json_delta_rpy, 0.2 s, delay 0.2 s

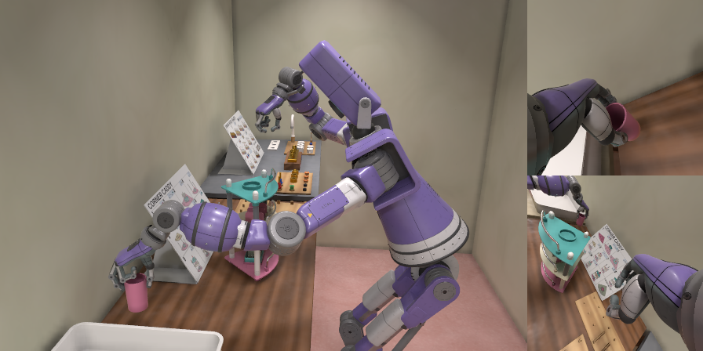R 422 -245 1171, -1 0 -100, 81 58 0, 8, tips 17 31 107, 18 63 108, 6 44 74, -10 40 66. L 690 419 918, 0 1 -100, -98 -21 -1, 50, tips 15 -12 124, 23 -77 126, 6 -77 125, -10 -41 61. Base. Camera 202 1408 1566, 14 -94 -32, -99 -14 -1

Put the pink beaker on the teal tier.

{"left": {"position": {"x": -25.9, "y": -39.3, "z": 31.9}, "rotation": {"roll": -0.1, "pitch": 0.1, "yaw": -9.0}, "grip": 0.37, "index": {"index_x": 0.9, "index_y": 0.1, "index_z": 0.0}, "ring": {"ring_x": 0.0, "ring_y": -0.2, "ring_z": -1.6}}}
